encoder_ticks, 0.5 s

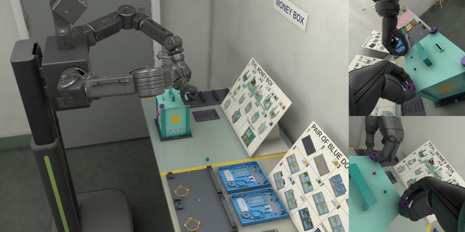R joints 111 34 -122 111 62 -47 70, 531 -72 186, -1 0 -100, 93 37 -1, 13, tips 11 27 104, 20 52 105, 5 52 105, -8 34 53, -18 32 48. L joints 100 38 -109 95 113 -43 -28, 531 68 188, 0 1 -100, -27 96 1, 12, tips 14 -27 104, 20 -53 105, 5 -52 105, -8 -34 53, -17 -33 48. Torso joints 739. Base. Camera 198 -1426 1092, 16 80 -58, 98 -21 -2
3310,2437,665,3314,2754,1517,2849,13,11,27,104,20,52,105,5,52,105,-8,34,53,-18,32,48,3185,2483,807,3132,3334,1563,1731,12,14,-27,104,20,-53,105,5,-52,105,-8,-34,53,-17,-33,48,739,0,0,2048

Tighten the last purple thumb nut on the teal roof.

3301,2354,691,3310,2733,1283,3196,0,15,46,98,18,42,102,4,44,101,-9,34,49,-17,33,44,3093,2421,932,2967,3477,1319,1310,0,14,-47,98,18,-42,102,5,-42,101,-8,-34,49,-18,-33,44,739,0,0,2048
